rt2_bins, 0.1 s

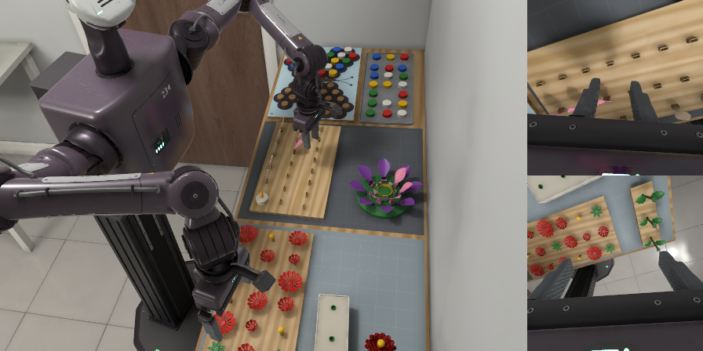R 441 -308 378, 0 0 -100, 0 -100 0, 110. L 322 395 113, 1 0 -100, -19 -98 0, 38. Base. Camera 756 -654 1191, -35 59 -73, 91 40 -11

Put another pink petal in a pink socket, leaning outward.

0 128 128 128 128 128 128 0 116 134 125 128 128 149 168 128 128 128
